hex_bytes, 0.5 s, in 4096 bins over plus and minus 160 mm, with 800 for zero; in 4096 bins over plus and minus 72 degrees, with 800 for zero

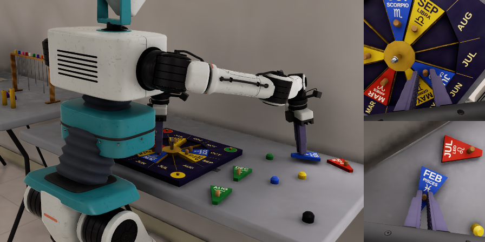R 461 531 1440, 20 98 4, 20 0 -98, 11. L -63 525 1392, -1 100 0, 3 0 -100, 26. Base. Camera 573, 1 29 96, 100 -4 0

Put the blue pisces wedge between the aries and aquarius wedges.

44E65955F87A81A5CFFFF5B03E86BD800800800C4F800800800
